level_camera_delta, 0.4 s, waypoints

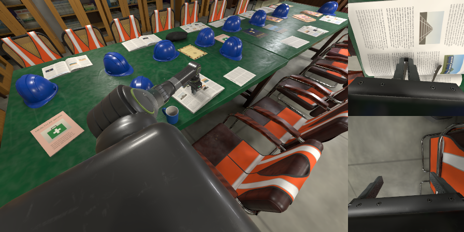R 592 565 -143, 0 100 0, -57 0 82, 110. L 143 614 654, 13 99 9, -57 0 82, 8. Camera 666, 0 81 58, 100 0 0

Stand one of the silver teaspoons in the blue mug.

R500500500500500500500 L501478501500500500501
